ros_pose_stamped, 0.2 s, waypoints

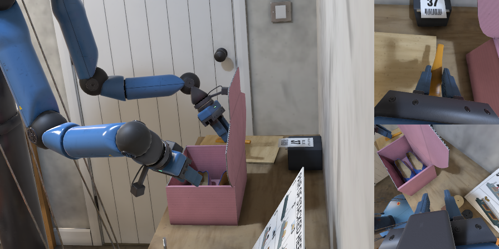R 539 -305 224, 35 62 -70, 87 -50 -1, 36. L 556 274 100, 56 -13 -82, -24 -97 -1, 26. Base. Camera 818 -1494 801, -21 92 -34, 98 19 -10
right_pose: {position: {x: 0.5392, y: -0.3050, z: 0.2243}, orientation: {x: -0.799, y: -0.461, z: -0.332, w: 0.195}}
right_gripper: {position: 0.0357}
left_pose: {position: {x: 0.5561, y: 0.2737, z: 0.0996}, orientation: {x: 0.946, y: -0.117, z: 0.300, w: 0.033}}
left_gripper: {position: 0.0263}
base: {forward: 0.0000, left: 0.0000, turn_left: 0.000}

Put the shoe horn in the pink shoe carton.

right_pose: {position: {x: 0.5397, y: -0.3050, z: 0.2240}, orientation: {x: -0.800, y: -0.461, z: -0.331, w: 0.195}}
left_pose: {position: {x: 0.5432, y: 0.2410, z: 0.1373}, orientation: {x: 0.933, y: -0.198, z: 0.295, w: 0.063}}
left_gripper: {position: 0.0164}
base: {forward: 0.0001, left: -0.0001, turn_left: 0.000}
